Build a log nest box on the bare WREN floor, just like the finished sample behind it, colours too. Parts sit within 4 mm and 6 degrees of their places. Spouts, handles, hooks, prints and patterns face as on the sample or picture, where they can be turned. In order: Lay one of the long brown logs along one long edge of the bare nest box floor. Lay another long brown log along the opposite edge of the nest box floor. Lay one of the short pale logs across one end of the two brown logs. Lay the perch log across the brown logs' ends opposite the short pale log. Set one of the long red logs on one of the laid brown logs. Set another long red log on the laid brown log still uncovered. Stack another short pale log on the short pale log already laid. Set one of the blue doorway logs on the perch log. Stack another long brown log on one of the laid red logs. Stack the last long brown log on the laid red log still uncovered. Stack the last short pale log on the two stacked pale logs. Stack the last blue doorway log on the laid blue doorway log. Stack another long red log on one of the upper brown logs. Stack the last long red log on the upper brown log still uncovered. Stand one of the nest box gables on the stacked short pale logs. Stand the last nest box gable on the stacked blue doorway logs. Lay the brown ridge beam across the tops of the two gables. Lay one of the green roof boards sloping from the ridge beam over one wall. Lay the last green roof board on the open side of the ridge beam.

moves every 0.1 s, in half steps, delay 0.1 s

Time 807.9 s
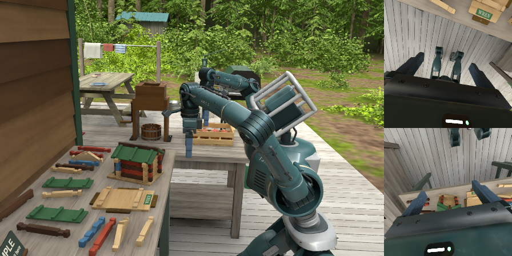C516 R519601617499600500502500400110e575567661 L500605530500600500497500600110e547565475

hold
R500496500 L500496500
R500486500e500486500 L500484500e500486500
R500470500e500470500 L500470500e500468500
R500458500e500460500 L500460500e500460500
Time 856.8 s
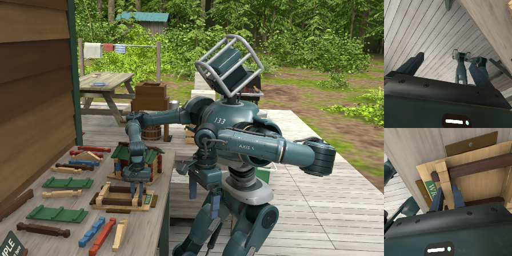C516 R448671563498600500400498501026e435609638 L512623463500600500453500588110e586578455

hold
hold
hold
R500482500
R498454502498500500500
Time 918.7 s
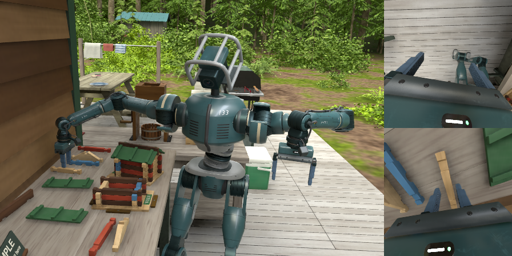C516 R347670634500600500485500401037e408592672 L591623512500600500404500528110e648578559

hold
hold
R496510499
R494520497
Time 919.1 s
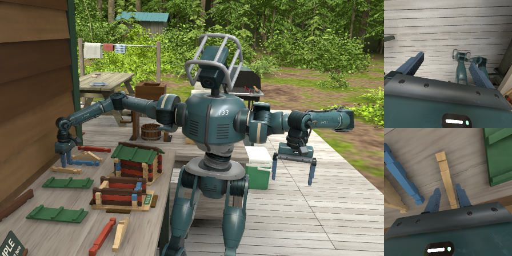C516 R347671634500600500485500401037e408592673 L591623512500600500404500528110e648578559

R494524497
R496524499
R498524500
R500522500
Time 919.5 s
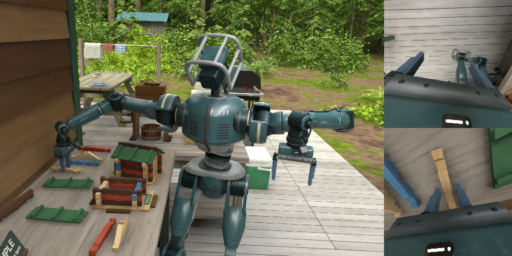C516 R346676633500600500485500401037e407592670 L591623512500600500404500528110e648578559

R500514500
hold
hold
hold
R500500500500500502463
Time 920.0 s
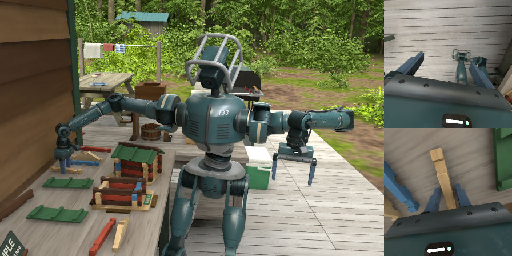C516 R346678633500600500485500401037e406593669 L591623512500600500404500528110e648578559

hold
hold
hold
hold
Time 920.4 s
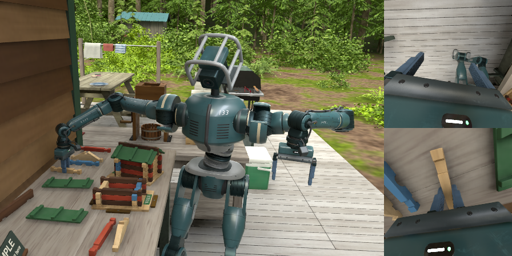C516 R346678633500600500485500401019e406593669 L591623512500600500404500528110e648578559

hold
R504486498500500498500
R507462493
R521450479500506498500
R541454458500516500500e515496522
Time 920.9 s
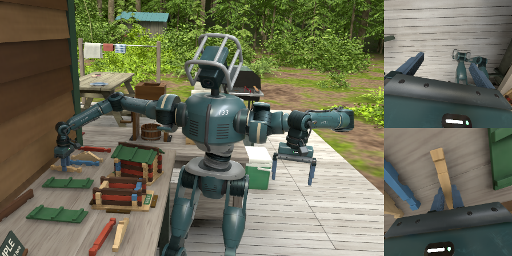C516 R347675633500600500485500401018e407592670 L591623512500600500404500528110e648578559

R560462438500528500500
R573466426500544498500
R580470419500554498500
R580470417500560498500e498498496
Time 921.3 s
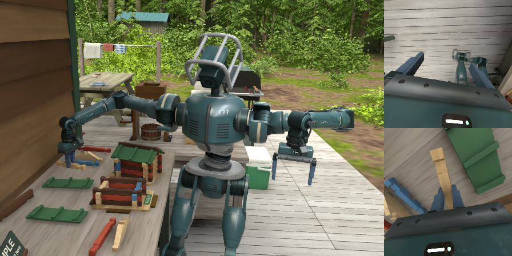C516 R359665620500600500464500407018e410590674 L591623512500600500404500528110e648578559

R580472419500562498500e493504491
R578472419500560498500e485508480
R580472419500560500500
R578470419498562500500
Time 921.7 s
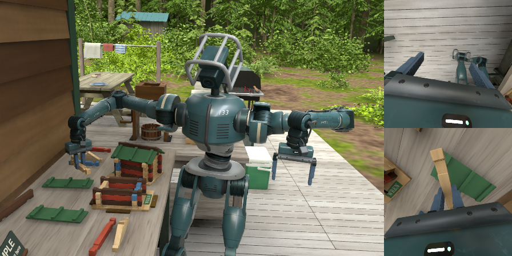C516 R377658603501600500427500432018e408590671 L591623512500600500404500528110e648578559

R580472419498562498500
R580474419500560498500
R578480419500558500500
R578486419500552500500
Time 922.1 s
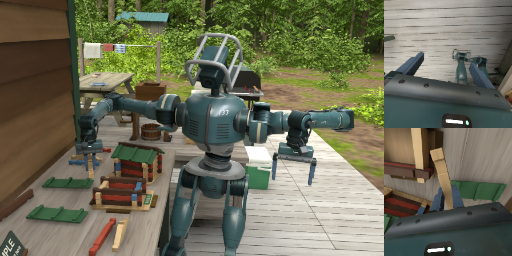C516 R395652585500600499404500471018e402591661 L591623512500600500404500528110e648578559

R570500430500540498500
R552518449500524498500
R530524470500510500500
R513512488
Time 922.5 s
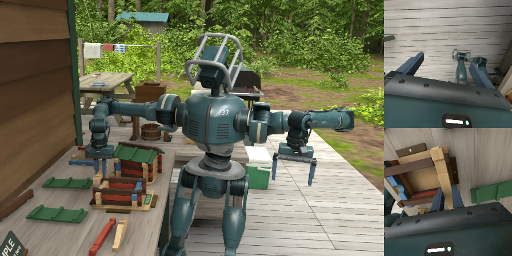C516 R410652570500600499400500501018e396594646 L591623512500600500404500528110e648578559

R504502498
hold
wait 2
R498500500
hold
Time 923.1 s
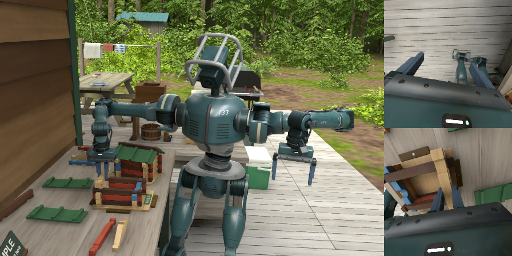C516 R412653569500600499400500502018e396595644 L591623512500600500404500528110e648578559

R498500500
hold
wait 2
R500508502
R502518504
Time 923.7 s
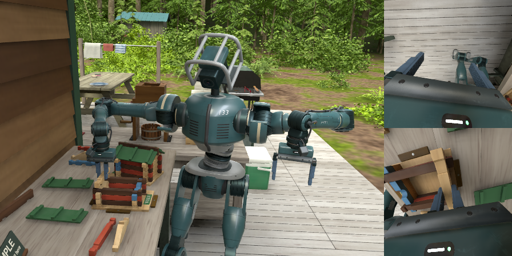C516 R412653569500600499400500502018e396595644 L591623512500600500404500528110e648578559

R502518504
R500514500
R500512500
R500512500
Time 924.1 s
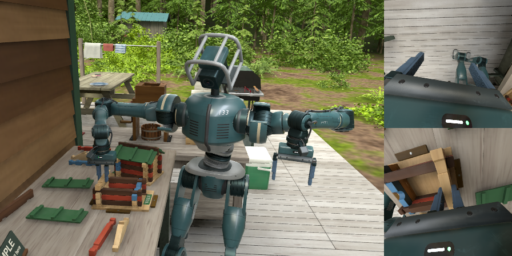C516 R412657569500600499400500502018e396595644 L591623512500600500404500528110e648578559

R500512500
R500512500
R500508500
hold
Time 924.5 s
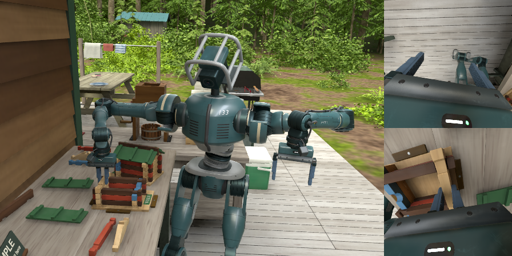C516 R412660569500600499400500502018e396595644 L591623512500600500404500528110e648578559

R500502500500500500500
hold
hold
R500502500498500500519
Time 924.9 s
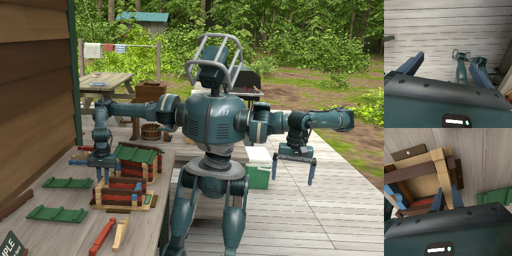C516 R412660569500600500400500502018e396595643 L591623512500600500404500528110e648578559

hold
hold
R500500500500500500500
hold
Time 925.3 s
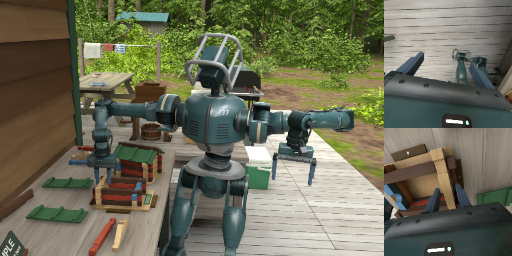C516 R412660569500600499400500501037e396595644 L591623512500600500404500528110e648578559

hold
R498494500
R498470502
R497448508500502500500
R487450526502504500500
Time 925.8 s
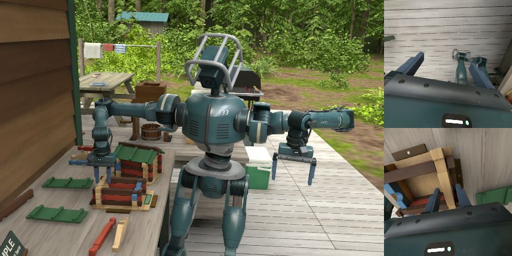C516 R412657570499600499400499502037e396595644 L591623512500600500404500528110e648578559

R474462546502510500500
R457480572504526499500e522490574
R444494596506542497500e534492588
R441506604508554497500
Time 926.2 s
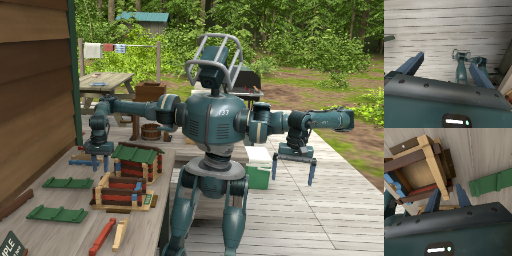C516 R407649577499600500400499508037e399592655 L591623512500600500404500528110e648578559

R441514604508558499500
R441520602508560499500
R443522602508560497500
R443524602507560495500e538492547
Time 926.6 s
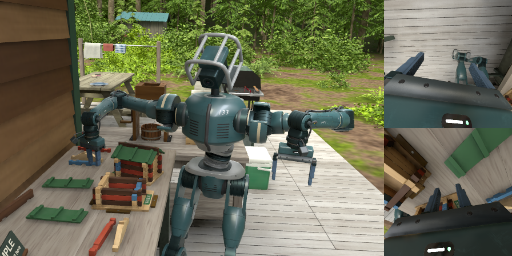C516 R392652602503600505415500553037e409590673 L591623512500600500404500528110e648578559

R442522600505560495500e535496540
R442522600505560495500e530496532
R442522600505560493500e521500521
R444524598503560494500e514502514
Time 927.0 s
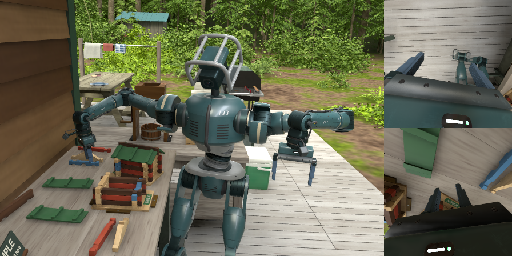C516 R380657625511599507448500586037e417588682 L591623512500600500404500528110e648578559

R444524600503560494500e509502509
R442524600501554496500e502508504
R444526594501544496500e496514497
R457534574502528498500
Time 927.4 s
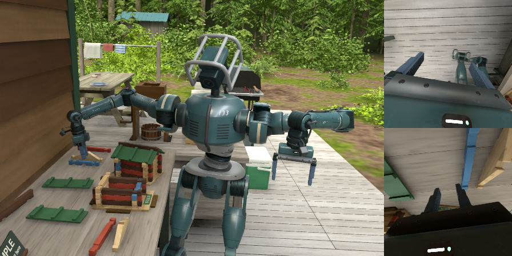C516 R367663647519598501491500600037e419589684 L591623512500600500404500528110e648578559

R472538550500512500500
R485524526
hold
hold
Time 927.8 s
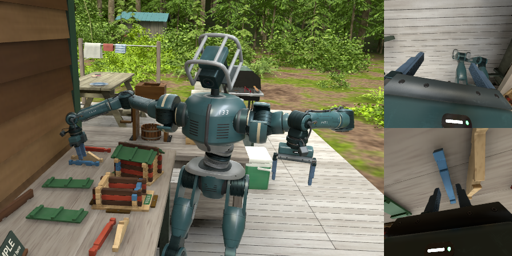C516 R360670659521598498505501600037e417592683 L591623512500600500404500528110e648578559

R500500500502500500500
R500500500
R500502500
R502516500
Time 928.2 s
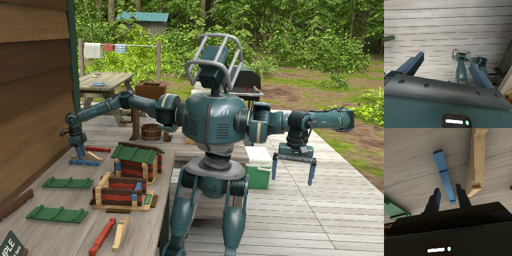C516 R360670659521598499505500600037e417592682 L591623512500600500404500528110e648578559

R504532499
R506538499
R506534499
R504518499
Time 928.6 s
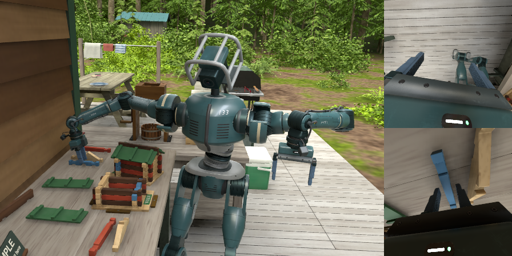C516 R360675659521598499505500600037e416593682 L591623512500600500404500528110e648578559

hold
hold
R500500500500500500463
hold
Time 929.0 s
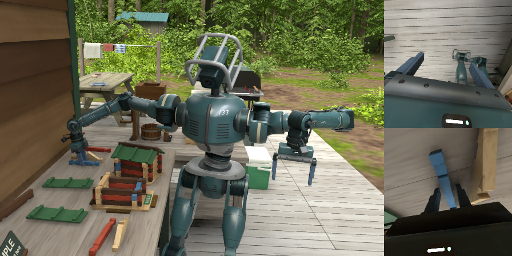C516 R361678659521598499505500600037e416594682 L591623512500600500404500528110e648578559

hold
hold
hold
hold
R500496500
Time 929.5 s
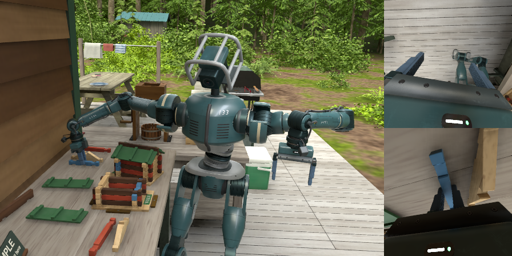C516 R361678659521598499505500600019e416594682 L591623512500600500404500528110e648578559

R497474494
R496452484e502492504
R505452457500496500500
R515460429500490500500
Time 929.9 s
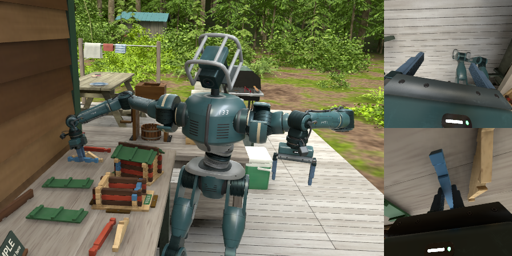C516 R360671656521598499504500600019e416593682 L591623512500600500404500528110e648578559

R526468406500478498500
R534470393500470498500e484498482
R542472390500462500500e479502477
R549472393500456500500e479500475
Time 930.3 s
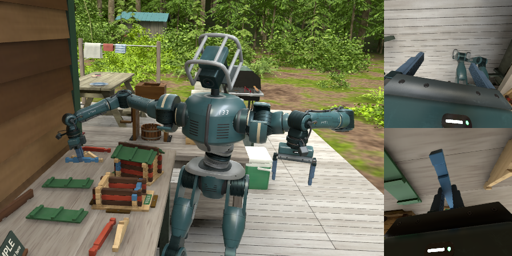C516 R367663635520598504486499599019e414590680 L591623512500600500404500528110e648578559

R555470396500452498500e474504467
R559470398498452498500
R564470401498452498500
R571470406500450498500
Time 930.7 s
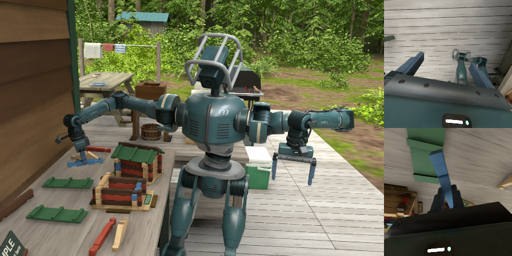C516 R380656612517598510451500587019e409591673 L591623512500600500404500528110e648578559

R577470411500450498500
R582470417500450498500
R589472422500452498500
R593478427500452498500
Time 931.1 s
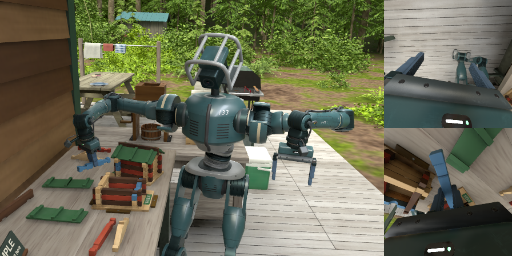C516 R398649593512598516421499562019e402592661 L591623512500600500404500528110e648578559

R598488433500450498500
R603496436500450498500
R605502442500452498500
R608506450500456498500e487510397
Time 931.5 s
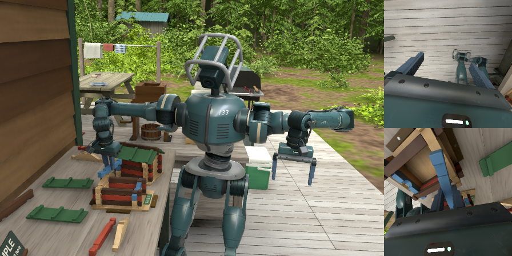C516 R420647579505598520404499528019e396594644 L591623512500600500404500528110e648578559

R611510455498466498500e495504396
R606512462498474498500
R583522473500484500500
R556532485
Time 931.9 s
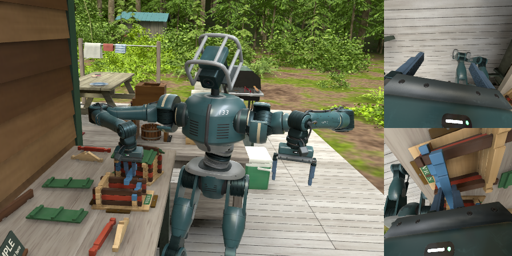C516 R443649570500598520400499503019e394596620 L591623512500600500404500528110e648578559

R528522494500500498500
R508508499
hold
hold
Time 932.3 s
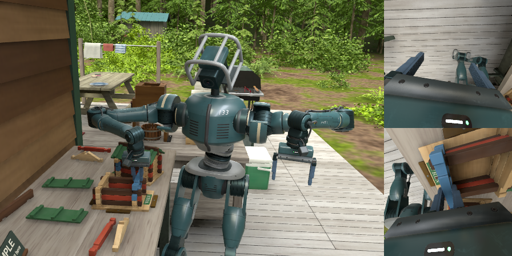C516 R449653569500598520400500502019e396599612 L591623512500600500404500528110e648578559

R498506500
R496514501500500502500
R496516501
R500514498
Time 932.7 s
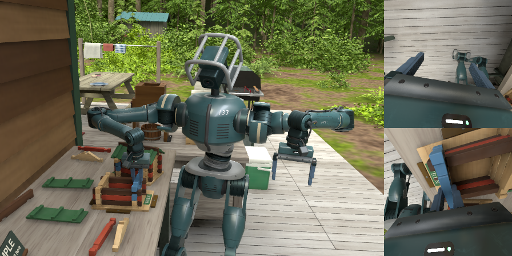C516 R448655569500598520400499502019e396599613 L591623512500600500404500528110e648578559

R500512500
R500512500
R500512500
R500512500
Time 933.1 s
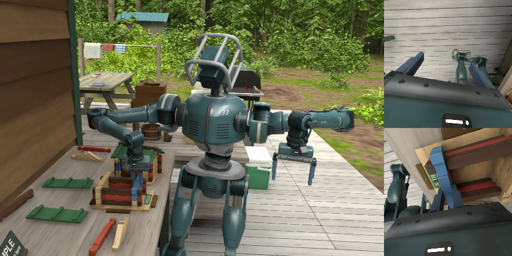C516 R448658569500598520400499502019e396600612 L591623512500600500404500528110e648578559

hold
R500504502
hold
hold
R500504502502500500519
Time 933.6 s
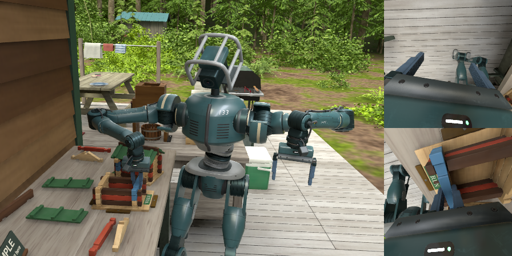C516 R448659569499598519400499502019e396601613 L591623512500600500404500528110e648578559

hold
hold
hold
R500484498
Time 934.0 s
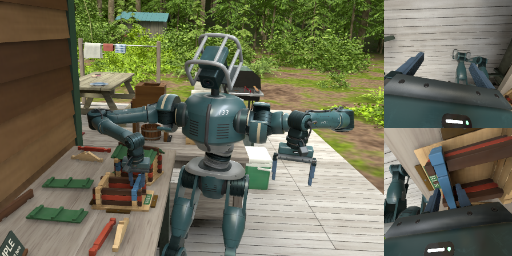C516 R448659569500598520400499502037e396601612 L591623512500600500404500528110e648578559

R498458496498500500500
R486446502
R470454514
R450470531
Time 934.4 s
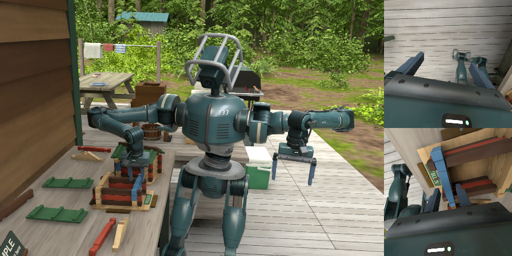C516 R447652569499598519400499502038e395598614 L591623512500600500404500528110e648578559

R428488550
R413496564
R409500572
R409502576500500500500
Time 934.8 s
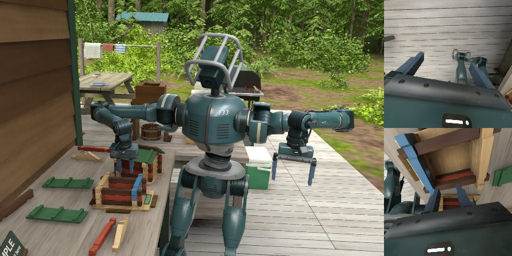C516 R432648579500598519400499502038e394595634 L591623512500600500404500528110e648578559

R412502580
R412502582500504502500e539490612
R416506583500510502500
R421508587498520500500
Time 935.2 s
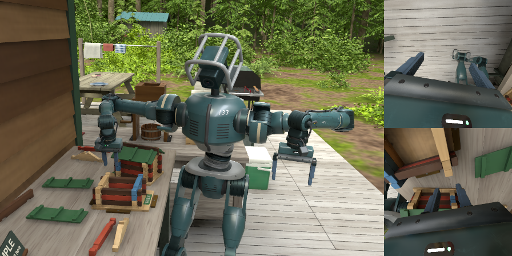C516 R412649596500598519400499504038e401592661 L591623512500600500404500528110e648578559

R423510591496532501500
R427510590494542503500
R431508592497548504500e554500562
R434508595497550504500
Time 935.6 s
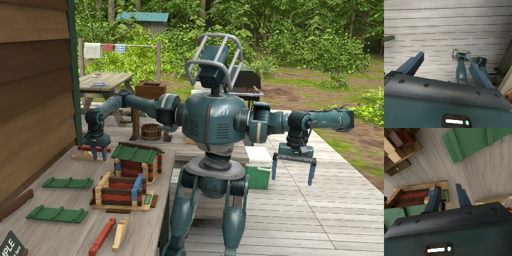C516 R395651615504599516404500526038e414589679 L591623512500600500404500528110e648578559

R436510597495550505500
R440510599495550505500
R442508600497552504500e538504529
R447508602497552504500e533508524
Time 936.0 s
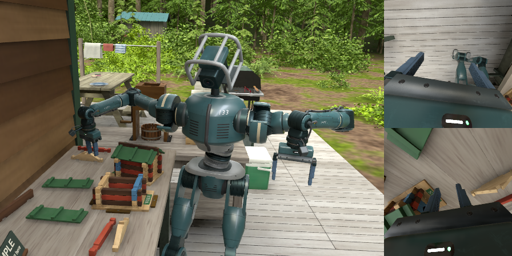C516 R380653637507599509421500561038e425589690 L591623512500600500404500528110e648578559

R451510605497550506500e527508519
R453508607497550506500e522508515
R456510609497550506500e515508510
R460510610499548506500e513512508
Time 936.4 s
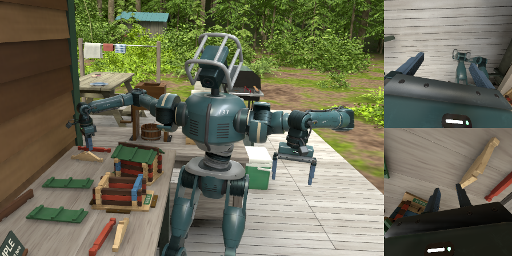C516 R370655657507600504447500585038e432591694 L591623512500600500404500528110e648578559

R464508610501548506500
R468512611501548506500
R470518613501546508500
R474524610501540508500
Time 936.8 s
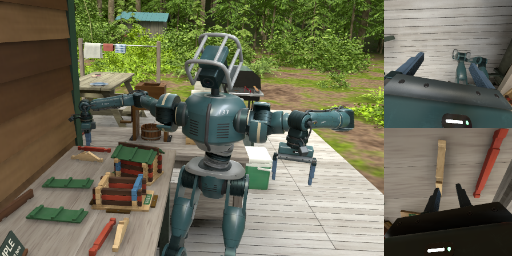C516 R360658684504600500487500599038e433593695 L591623512500600500404500528110e648578559

R477532606501530504500e474530483
R483540589500518502500
R490546564500508502500
R495536537502502502500
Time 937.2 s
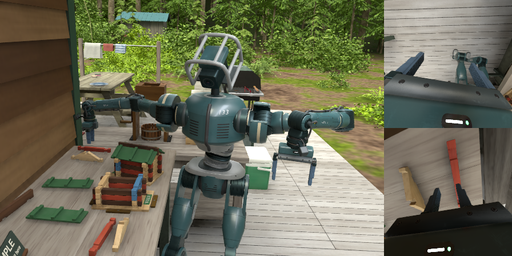C516 R356664705501600499510501600038e428599692 L591623512500600500404500528110e648578559

R496516513
hold
hold
hold
